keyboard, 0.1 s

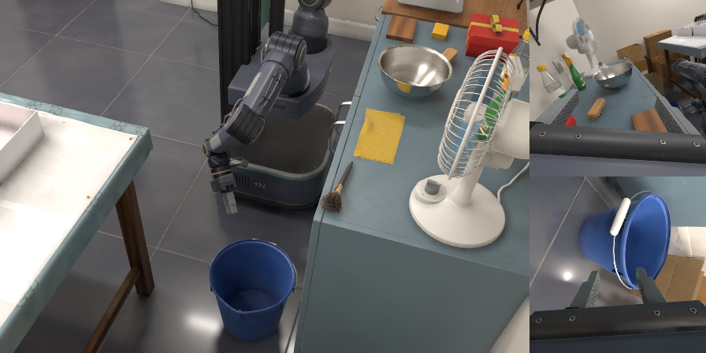R -67 1428 1228, 28 68 -68, 29 -73 -62, 52. L 541 778 1636, -36 7 -93, -84 39 36, 110. Camera 1754, 2 72 70, 100 -3 0

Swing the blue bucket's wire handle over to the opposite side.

R> d3 f11 s7 k4 l1
